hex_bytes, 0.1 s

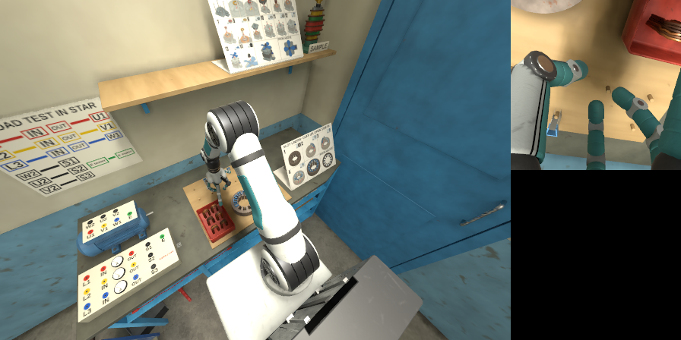R -199 777 559, 1 100 -2, -100 2 10, 36, tips 0 -26 147, 113 -37 129, 15 21 147, -15 21 147, -110 -36 131. Base. Camera 885, 0 75 66, 100 0 0

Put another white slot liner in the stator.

77F9147FA7EE7F29CEC58800800800800800800800800800800800800800800800800800800
